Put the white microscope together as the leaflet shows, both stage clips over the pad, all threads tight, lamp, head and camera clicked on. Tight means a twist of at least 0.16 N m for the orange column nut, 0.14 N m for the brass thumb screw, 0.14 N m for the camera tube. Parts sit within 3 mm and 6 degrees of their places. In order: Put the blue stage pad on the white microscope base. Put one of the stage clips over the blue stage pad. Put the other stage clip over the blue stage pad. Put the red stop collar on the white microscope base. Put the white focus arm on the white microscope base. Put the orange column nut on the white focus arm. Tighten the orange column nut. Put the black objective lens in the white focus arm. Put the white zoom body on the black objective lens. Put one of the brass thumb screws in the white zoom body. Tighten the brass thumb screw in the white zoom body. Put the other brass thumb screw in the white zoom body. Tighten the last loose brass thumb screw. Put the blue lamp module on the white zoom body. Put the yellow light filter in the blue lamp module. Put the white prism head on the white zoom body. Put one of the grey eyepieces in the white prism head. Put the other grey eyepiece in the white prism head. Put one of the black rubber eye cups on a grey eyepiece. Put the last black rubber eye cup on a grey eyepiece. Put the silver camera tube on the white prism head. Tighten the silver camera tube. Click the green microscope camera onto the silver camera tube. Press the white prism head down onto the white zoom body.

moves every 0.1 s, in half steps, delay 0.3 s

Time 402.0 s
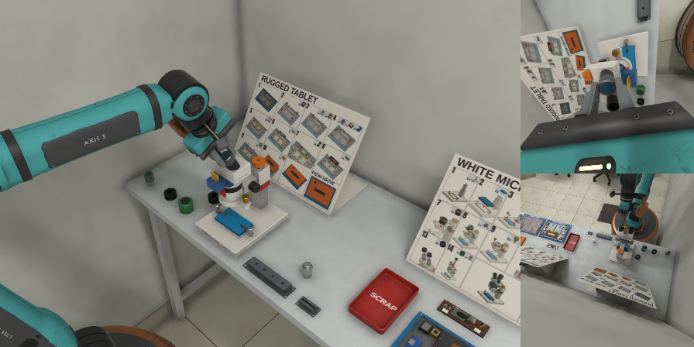C539 R474666472530590531437543435029

hold
hold
R501502499500500500514
R501500499500500500511
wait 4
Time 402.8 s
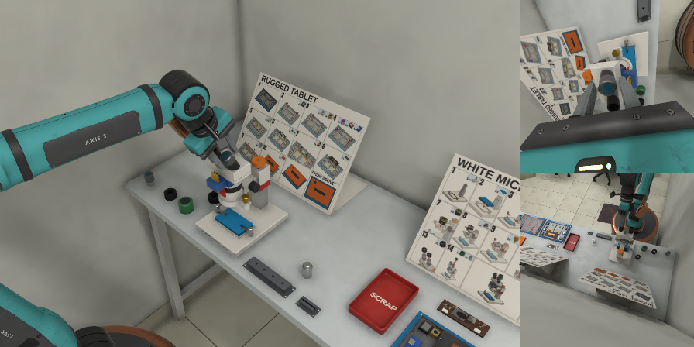C539 R474667472530590531437543435040

R499496496
R497492494
R493482490
R489470486500500500504
R479462487501504501500
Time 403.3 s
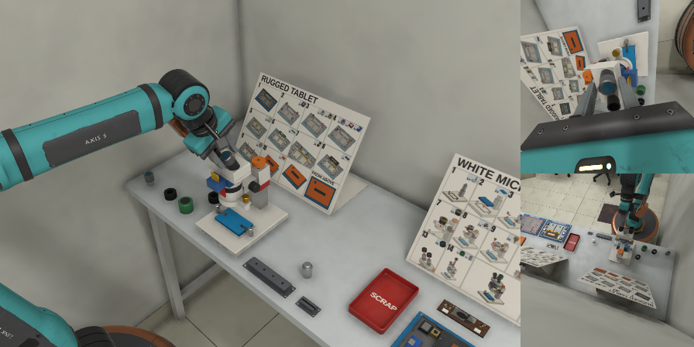C539 R474666472530590531437543435040

R470462495501506504500
R460474514500512508500
R452488531499516513500
R440504551499522518500
